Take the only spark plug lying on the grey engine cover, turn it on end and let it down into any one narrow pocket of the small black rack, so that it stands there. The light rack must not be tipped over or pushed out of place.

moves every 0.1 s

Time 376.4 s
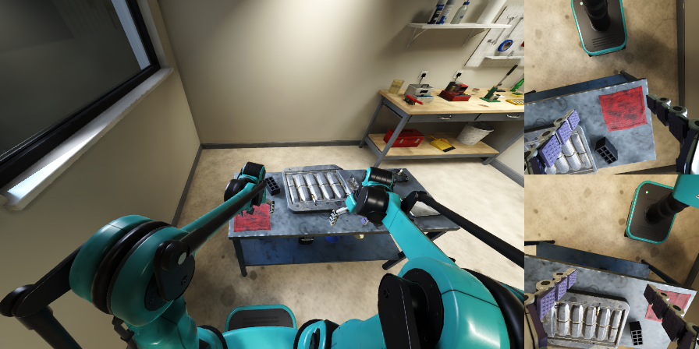C545 R584658341500600500400500495116e546551254 L491666357500600500400500495116e462555268

R499498499500500500460 L499499499
R499503506501500500460
R499510516501500500460
R498519530502500500460
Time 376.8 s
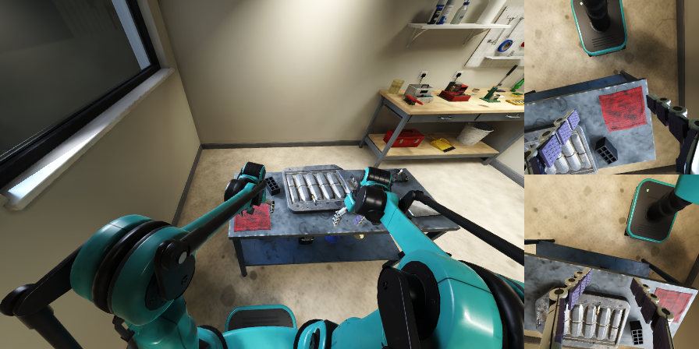C545 R584659343500600500400500495077e546551256 L491666357500600500400500495116e462555269

R498526543503500500460
R498531551503501500472
R498533555504501500500 L499498499
R498534556504501500500
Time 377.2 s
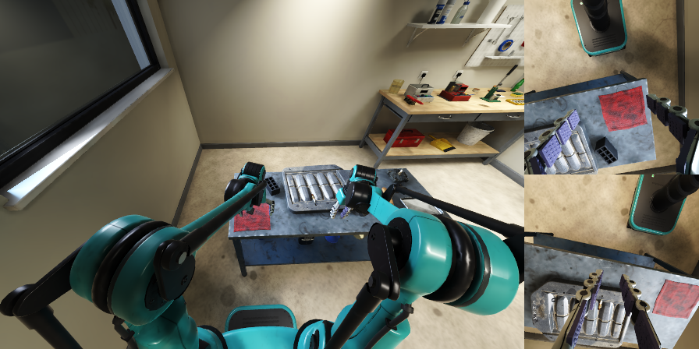C545 R583669359500600503400500496034e552555271 L491666357500600500400500495116e462555268

R497535556504500500500
R497535556504500500500
R497535556504500500500
R497535556505501500500
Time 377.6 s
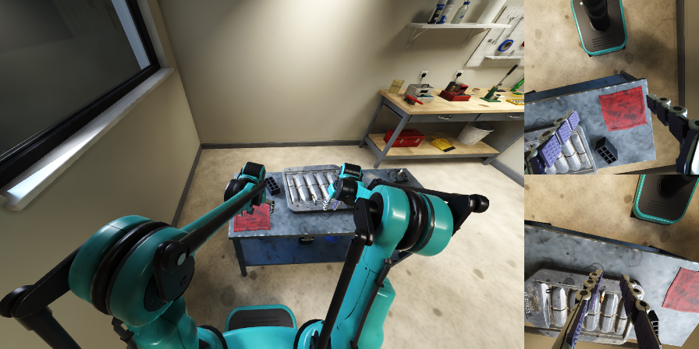C545 R583682380500600507400500496034e556563289 L491666356500600500400500495116e462555268

R497535555505501500500
R497534555
R497534555504501500500
R498535556504501500500
